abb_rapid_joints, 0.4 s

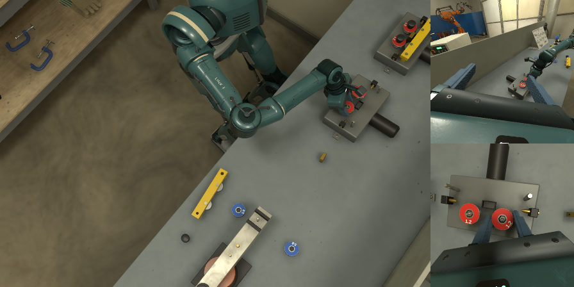R joints 82 21 -92 96 -118 72 59, 518 -6 73, 38 15 -91, 34 -94 -1, 45. L joints 30 36 34 119 -87 91 -37, 428 323 375, 69 -71 -15, -71 -61 -34, 110. Torso joints 405. Base. Camera 699 -694 1438, -31 22 -93, 77 63 -11
T_ROB_R: MoveAbsJ [82.1,20.8,-92.4,95.7,-118.4,72.1,59.3], vmax, fine, tool0;
T_ROB_R: g_MoveTo 44.9;
T_ROB_L: MoveAbsJ [29.9,36.5,34.1,118.7,-86.8,91.4,-37.0], vmax, fine, tool0;
T_ROB_L: g_MoveTo 110.0;
Set_torso [405.0];
Set_base [0.0,0.0,0.0];

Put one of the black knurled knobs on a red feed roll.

T_ROB_R: MoveAbsJ [81.9,20.9,-92.5,95.9,-118.5,72.0,59.4], vmax, fine, tool0;
T_ROB_R: g_MoveTo 59.9;
T_ROB_L: MoveAbsJ [29.9,36.5,34.1,118.7,-86.7,91.5,-36.9], vmax, fine, tool0;
